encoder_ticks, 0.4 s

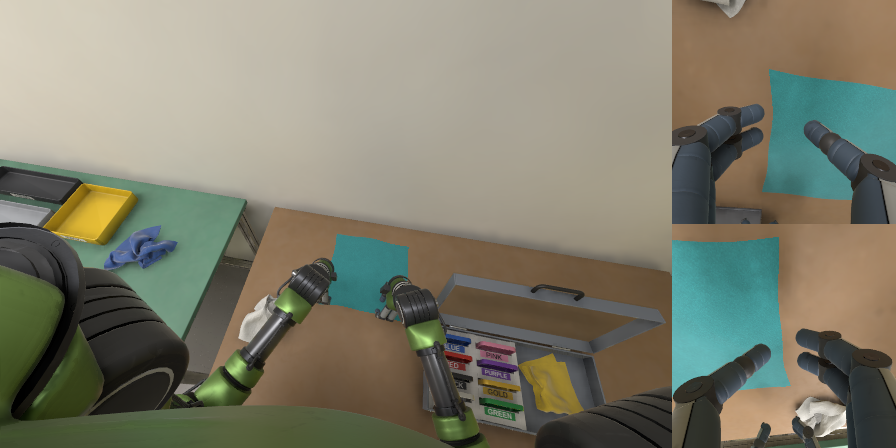R joints -24 -23 120 -6 -59 -150, 351 -80 949, -5 21 -98, -100 0 5, 22, tips 0 -20 145, 12 19 147, -12 19 147. L joints -26 -21 118 -15 -59 -149, 369 95 941, 0 -9 -100, 100 0 0, 35, tips 0 26 146, 12 -25 147, -12 -26 147. Torso joints 784. Base. Camera 99 13 1775, 52 10 -85, 19 -98 0
1777,1782,3417,1976,1381,341,22,0,-20,145,12,19,147,-12,19,147,1755,1804,3389,1880,1381,356,35,0,26,146,12,-25,147,-12,-26,147,784,0,0,2048

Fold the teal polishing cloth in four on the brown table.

1776,1783,3411,1959,1355,472,36,0,-27,145,12,26,147,-12,26,147,1771,1824,3373,1871,1348,466,35,0,27,146,12,-26,147,-12,-25,147,784,0,0,2048
